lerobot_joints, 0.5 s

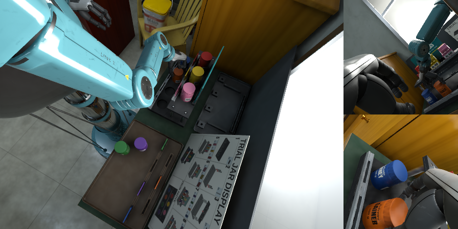R joints 21 12 -54 70 -16 -64 59, 437 -153 940, -3 -25 -97, 100 -8 -1, 37, tips 15 11 124, 15 82 126, 6 44 66. L joints -26 50 -33 111 2 19 18, 246 141 1080, 42 -52 -75, -48 57 -67, 22, tips 15 -28 125, 21 -65 125, 4 -65 126. Torso joints 609. Base. Camera 85 -481 1578, 27 24 -93, 79 -61 7
{"right_j1.pos": 20.6, "right_j2.pos": 12.4, "right_j3.pos": -53.9, "right_j4.pos": 70.0, "right_j5.pos": -15.8, "right_j6.pos": -63.6, "right_j7.pos": 59.1, "right_grip.pos": 38, "right_thumb_x.pos": 15.0, "right_thumb_y.pos": 11.0, "right_thumb_z.pos": 124.4, "right_index_x.pos": 14.9, "right_index_y.pos": 81.9, "right_index_z.pos": 125.6, "right_middle_x.pos": 6.2, "right_middle_y.pos": 43.9, "right_middle_z.pos": 65.8, "left_j1.pos": -26.1, "left_j2.pos": 50.0, "left_j3.pos": -33.1, "left_j4.pos": 111.1, "left_j5.pos": 2.0, "left_j6.pos": 19.2, "left_j7.pos": 18.2, "left_grip.pos": 23, "left_thumb_x.pos": 14.8, "left_thumb_y.pos": -28.2, "left_thumb_z.pos": 124.7, "left_index_x.pos": 20.9, "left_index_y.pos": -65.0, "left_index_z.pos": 125.5, "left_middle_x.pos": 4.0, "left_middle_y.pos": -64.9, "left_middle_z.pos": 125.7, "t1.pos": 608.6, "forward.pos": 0.0, "left.pos": 0.0, "turn_left.pos": 0.0}

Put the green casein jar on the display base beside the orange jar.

{"right_j1.pos": 19.1, "right_j2.pos": 15.0, "right_j3.pos": -53.0, "right_j4.pos": 78.0, "right_j5.pos": -14.8, "right_j6.pos": -68.3, "right_j7.pos": 57.3, "right_grip.pos": 43, "right_thumb_x.pos": 15.0, "right_thumb_y.pos": 8.3, "right_thumb_z.pos": 124.4, "right_index_x.pos": 14.9, "right_index_y.pos": 85.4, "right_index_z.pos": 125.6, "right_middle_x.pos": 6.2, "right_middle_y.pos": 43.5, "right_middle_z.pos": 73.9, "left_j1.pos": -26.1, "left_j2.pos": 50.0, "left_j3.pos": -33.0, "left_j4.pos": 111.1, "left_j5.pos": 2.0, "left_j6.pos": 19.2, "left_j7.pos": 18.1, "left_grip.pos": 23, "left_thumb_x.pos": 14.9, "left_thumb_y.pos": -28.6, "left_thumb_z.pos": 124.7, "left_index_x.pos": 20.8, "left_index_y.pos": -64.2, "left_index_z.pos": 125.5, "left_middle_x.pos": 4.1, "left_middle_y.pos": -64.9, "left_middle_z.pos": 125.7, "t1.pos": 608.7, "forward.pos": 0.0, "left.pos": 0.0, "turn_left.pos": 0.0}
